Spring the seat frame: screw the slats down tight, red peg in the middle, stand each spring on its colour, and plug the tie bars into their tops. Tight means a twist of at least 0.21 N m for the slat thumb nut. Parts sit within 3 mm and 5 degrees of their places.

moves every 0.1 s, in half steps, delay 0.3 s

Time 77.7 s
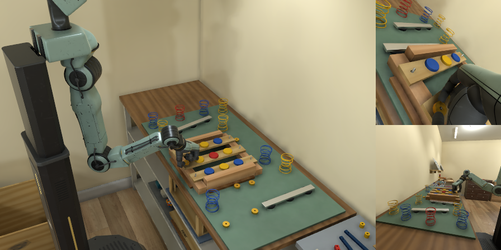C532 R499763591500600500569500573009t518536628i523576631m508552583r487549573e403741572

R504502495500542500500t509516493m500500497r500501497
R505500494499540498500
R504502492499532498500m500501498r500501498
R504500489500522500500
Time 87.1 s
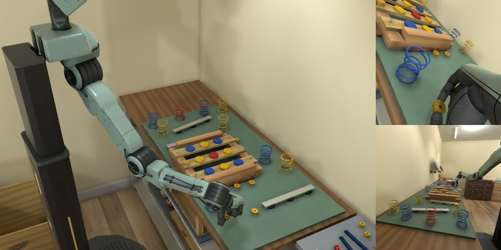C532 R539761506500600500557500582010t523535628i523576631m508553580r487549572e457714530

R461480586
R459496590
R459506590
R459512590
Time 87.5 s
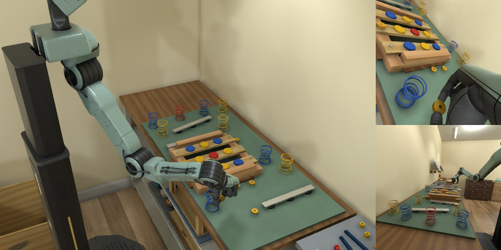C532 R532749520500600499557500582011t523535628i523576631m508553577r487551569e451722539

R460516589
R460518589
R460516589
R459516587
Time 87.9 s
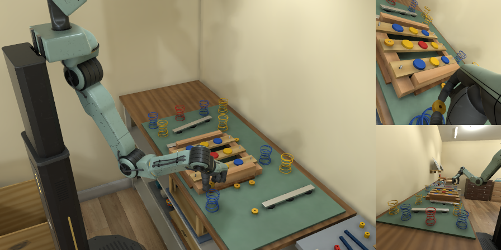C532 R523750540500600499557501582011t523535628i523576631m508554576r487551568e441731551

R461518581
R467518569
R478520547
R490522526
